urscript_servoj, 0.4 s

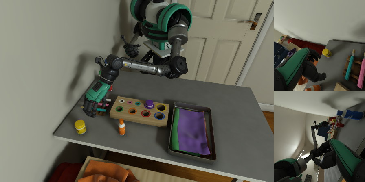R joints -15 38 -36 130 139 -35 -6, 215 54 166, -39 78 48, 85 51 -14, 18, tips 15 30 125, 21 63 125, 4 63 125, -13 63 121, -28 66 110. L joints 45 48 -13 82 39 -78 18, 604 457 113, -1 0 -100, -96 -29 1, 56, tips 15 -11 124, 21 -82 126, 4 -82 125, -13 -83 122, -28 -85 110. Torso joints 246. Base. Camera 685 1016 630, -35 -71 -61, -90 43 1
servoj([-0.2608, 0.6701, -0.6341, 2.2615, 2.4309, -0.6053, -0.1106]) # right
rq_move(207) # right
set_thumb([0.015, 0.030, 0.125]) # right
set_index([0.021, 0.063, 0.125]) # right
set_middle([0.004, 0.063, 0.125]) # right
set_ring([-0.013, 0.063, 0.121]) # right
set_little([-0.028, 0.066, 0.110]) # right
servoj([0.7813, 0.8367, -0.2324, 1.4228, 0.6737, -1.3578, 0.3203]) # left
rq_move(107) # left
set_thumb([0.015, -0.011, 0.124]) # left
set_index([0.021, -0.082, 0.126]) # left
set_middle([0.004, -0.082, 0.125]) # left
set_ring([-0.013, -0.083, 0.122]) # left
set_little([-0.028, -0.085, 0.110]) # left
set_torso([0.246])
set_base([0.000, 0.000, 0.0000])

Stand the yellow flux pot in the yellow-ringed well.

set_index([0.021, 0.064, 0.125]) # right
set_little([-0.028, 0.065, 0.109]) # right
servoj([0.9994, 0.6669, -0.3480, 1.0647, 0.5765, -1.2170, 0.2265]) # left
rq_move(106) # left
set_thumb([0.015, -0.012, 0.124]) # left
set_index([0.021, -0.083, 0.125]) # left
